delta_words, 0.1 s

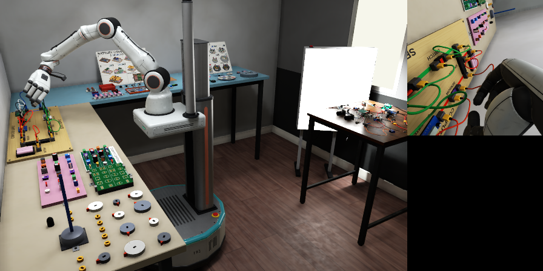R -922 517 1668, -56 76 -32, 51 1 -86, 4, tips 25 48 154, 26 85 156, 9 62 105, -14 57 93, -31 55 84. Base. Camera 1516, -1 39 92, 100 2 0

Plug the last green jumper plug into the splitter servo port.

R left 17 down 31 near 15 ccw 3 open 1t500500501i500501500m500500501r500500500l500500501 B500500500
